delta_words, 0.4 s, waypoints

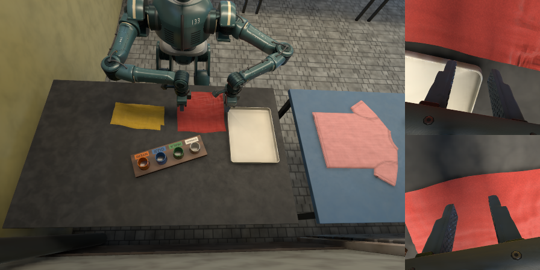R -32 936 590, -1 100 0, -4 0 100, 40. L 206 935 596, -1 100 0, -2 0 100, 40. Base. Camera 1796, 7 91 41, 100 -8 0

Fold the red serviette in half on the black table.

R left 9 down 41 away 7 cw 2 L left 23 down 42 away 5 cw 1 B500500500
